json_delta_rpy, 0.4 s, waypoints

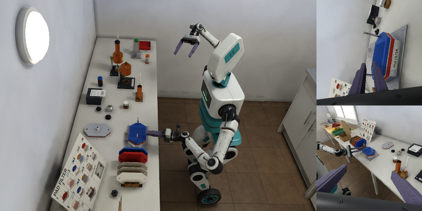R 228 -407 390, 55 67 -50, 62 -73 -28, 128. L 540 108 101, 90 -38 -19, -30 -27 -91, 18. Base. Camera 755 1380 1553, -15 -72 -68, -99 14 7

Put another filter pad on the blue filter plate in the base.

{"right": {"position": {"x": 0.1, "y": -0.1, "z": -0.1}}, "left": {"position": {"x": 16.0, "y": 17.5, "z": 22.2}, "rotation": {"roll": -11.0, "pitch": 10.7, "yaw": 8.0}}, "base": {"forward": -0.1, "left": -0.1, "turn_left": 0.0}}
